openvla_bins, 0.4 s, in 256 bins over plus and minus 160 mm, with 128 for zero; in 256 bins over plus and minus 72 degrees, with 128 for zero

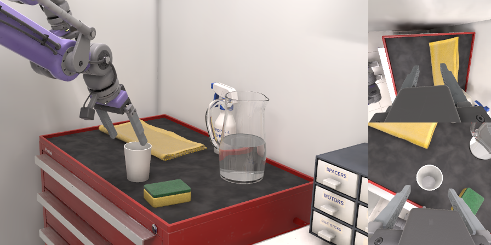R -135 33 1393, 26 71 65, 83 17 -52, 80. L -301 -153 1688, 25 84 47, 74 -48 46, 45. Camera 1350, 2 -96 -29

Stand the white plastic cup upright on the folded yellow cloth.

133 140 141 128 128 128 255 128 128 128 128 128 128 142
